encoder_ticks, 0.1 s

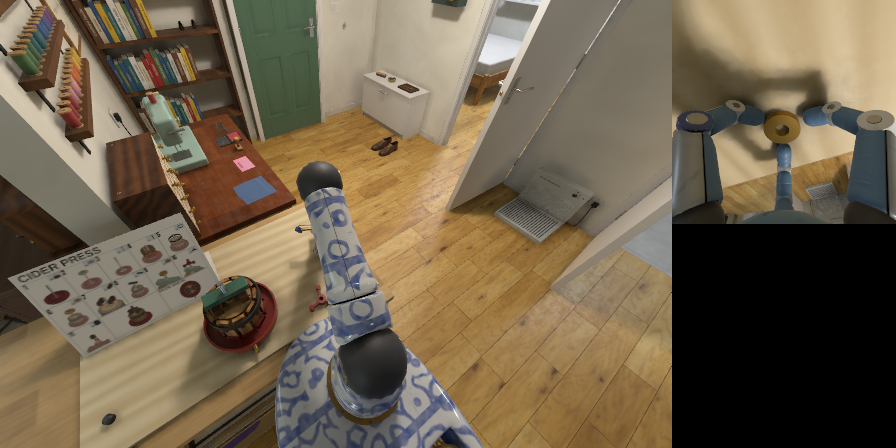R joints 15 64 -9 84 14 33 24, 550 -189 12, 1 0 -100, 58 -82 0, 48, tips 0 -32 133, 27 16 132, -28 16 132. Torso joints 595. Base. Camera 5 108 856, 55 -36 -75, -55 -83 0
2221,2771,1949,3002,2209,2428,2320,48,0,-32,133,27,16,132,-28,16,132,595,0,0,2048

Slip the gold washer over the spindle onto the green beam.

2221,2772,1949,3001,2209,2427,2320,45,0,-30,133,25,15,132,-26,14,132,595,0,0,2048
